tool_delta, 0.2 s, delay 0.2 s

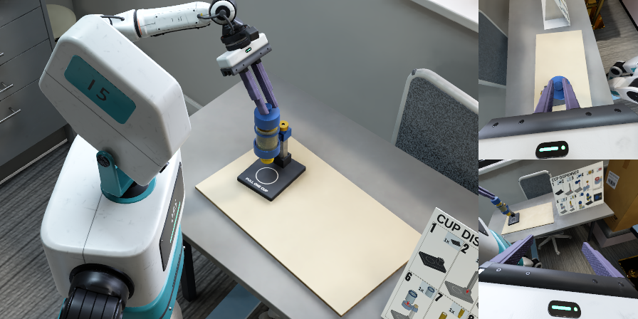R -83 1227 670, 56 63 54, 46 31 -84, 128. L 39 1310 1417, 39 84 -38, -70 0 -71, 22. Base. Camera 1590, -2 73 69, 100 2 0

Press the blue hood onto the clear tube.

R500500500 L494500509500500500478 B500500500
